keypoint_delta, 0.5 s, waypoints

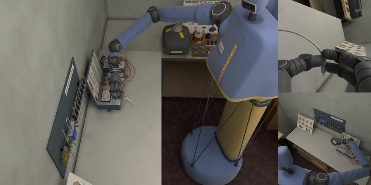R -160 1477 1160, 14 50 -86, -32 -79 -51, 0, tips 0 -12 158, 15 3 160, -15 12 161. Base. Camera 2503, -1 77 64, 100 2 0

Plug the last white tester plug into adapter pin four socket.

R531519590441455473424461489t500520486i500485490m500481490
